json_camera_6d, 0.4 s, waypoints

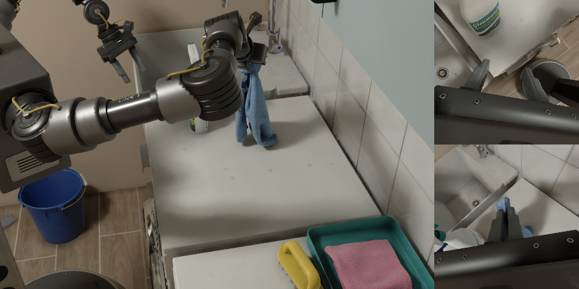R 105 -237 1487, 33 7 94, 92 22 -33, 7. L -251 -216 1624, 48 81 33, -61 58 -53, 58. Base. Camera 995, -3 -80 -61
{"right": {"position": [0.105, -0.237, 1.487], "rotation": [0.232, -0.973, -0.012, 0.916, 0.223, -0.333], "gripper": 0.007}, "left": {"position": [-0.251, -0.216, 1.624], "rotation": [0.624, -0.057, -0.780, -0.614, 0.582, -0.533], "gripper": 0.058}, "base": [0.000, 0.000, 0.000]}

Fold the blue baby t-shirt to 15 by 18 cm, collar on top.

{"right": {"position": [0.095, -0.243, 1.427], "rotation": [0.266, -0.958, -0.104, 0.862, 0.285, -0.419], "gripper": 0.008}, "left": {"position": [-0.247, -0.222, 1.618], "rotation": [0.600, -0.180, -0.780, -0.575, 0.582, -0.576], "gripper": 0.061}, "base": [0.000, 0.000, 0.000]}
